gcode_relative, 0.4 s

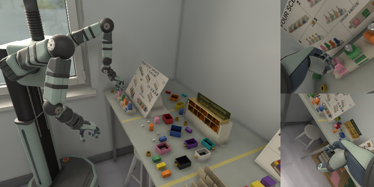R 383 -239 100, 0 -1 -100, 74 68 -1, 48, tips 13 9 105, 20 69 105, 6 70 105, -8 33 55. L 389 350 81, 0 0 -100, -78 -63 0, 11, tips 12 -27 104, 20 -52 105, 5 -49 104, -9 -36 47. Base. Camera 710 -904 708, -11 88 -46, 99 14 2

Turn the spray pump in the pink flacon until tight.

T1 G91 G1 X0.0 Y0.4 Z0.1 A0.0 B0.0 C0.0 S48.4
T2 G91 G1 X0.8 Y1.0 Z0.5 A0.2 B0.2 C-23.8 S0.0
T2 M100 (thumb) 0.7 -1.9 -1.2
T2 M100 (index) -0.2 0.9 -0.9
T2 M100 (middle) 0.0 1.5 -1.4
